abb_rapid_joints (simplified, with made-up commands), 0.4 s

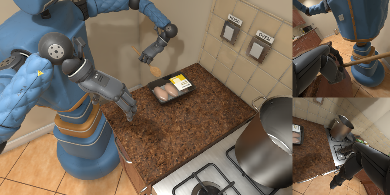R joints 113 67 -65 112 85 -99 43, 468 -339 311, 0 0 -100, 100 0 0, 96, tips 17 -13 122, 29 106 123, 6 107 125, -18 107 121. L joints 93 42 -98 84 136 -86 -78, 436 191 37, -30 2 -95, 48 87 -13, 0, tips 18 -33 108, 24 -53 109, 6 -45 64, -14 -43 57. Torso joints 345. Camera 641 -665 774, -14 62 -77, 97 23 0
T_ROB_R: MoveAbsJ [113.1,66.9,-65.5,112.3,85.3,-98.7,43.4], v10, fine, tool0;
T_ROB_R: g_MoveTo 96.0;
T_ROB_R: Set_thumb [16.8,-12.7,121.9];
T_ROB_R: Set_index [29.1,106.0,123.5];
T_ROB_R: Set_middle [5.6,107.0,124.6];
T_ROB_R: Set_ring [-18.0,106.8,121.1];
T_ROB_L: MoveAbsJ [92.9,41.9,-98.0,83.7,135.8,-86.0,-78.4], v10, fine, tool0;
T_ROB_L: g_MoveTo 0.0;
T_ROB_L: Set_thumb [17.6,-33.3,107.5];
T_ROB_L: Set_index [24.5,-53.3,109.1];
T_ROB_L: Set_middle [5.6,-45.1,63.8];
T_ROB_L: Set_ring [-13.6,-43.2,56.7];
Set_torso [345.5];

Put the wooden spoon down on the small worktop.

T_ROB_R: MoveAbsJ [113.1,66.8,-65.5,112.2,85.3,-98.7,43.4], v10, fine, tool0;
T_ROB_L: MoveAbsJ [98.5,41.6,-96.9,91.6,138.3,-78.1,-65.0], v200, fine, tool0;
T_ROB_L: Set_thumb [20.5,-45.2,101.6];
T_ROB_L: Set_index [23.6,-41.4,100.4];
T_ROB_L: Set_middle [5.6,-45.2,63.8];
T_ROB_L: Set_ring [-13.5,-43.2,56.7];
